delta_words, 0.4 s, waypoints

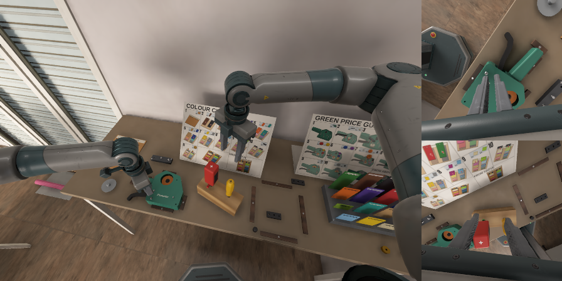R 72 502 379, 0 100 0, 67 0 -74, 58. L -252 671 313, 0 100 0, -53 0 85, 13. Base. Camera 762, 0 76 66, 100 0 0

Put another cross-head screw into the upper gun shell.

R down 1 away 1 L up 21 away 124 tipaway 0 open 8 B500500500
